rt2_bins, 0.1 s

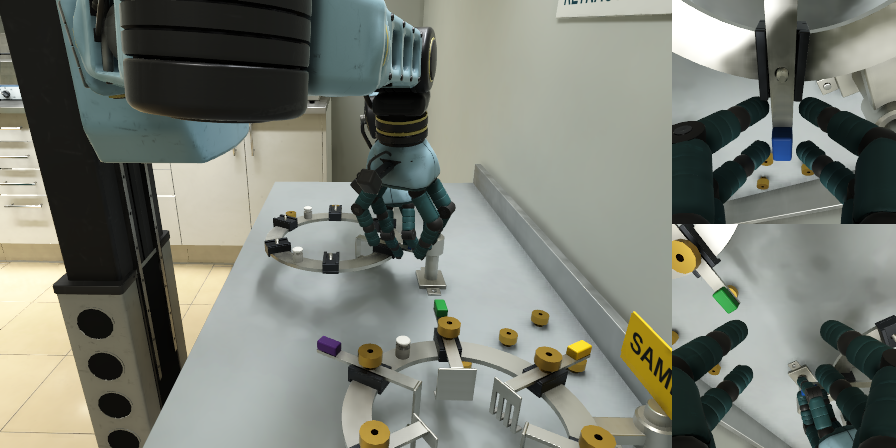R 362 -160 199, 7 13 -99, -86 52 0, 49, tips 19 -32 131, 19 33 131, -19 32 131, -19 -32 131. L 399 -8 111, 21 -13 -97, 50 87 -1, 19, tips 18 18 131, 19 -18 131, -19 -18 131, -19 17 131. Base. Camera 289 -721 452, -2 92 -39, 100 2 0

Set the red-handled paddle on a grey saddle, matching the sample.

0 128 128 128 128 128 128 143 128 128 128 128 128 128 128 128 128 128 128 128 128 128 130 128 128 128 208 128 128 128 128 128 128 128 128 128 128 128 128 128 128 128
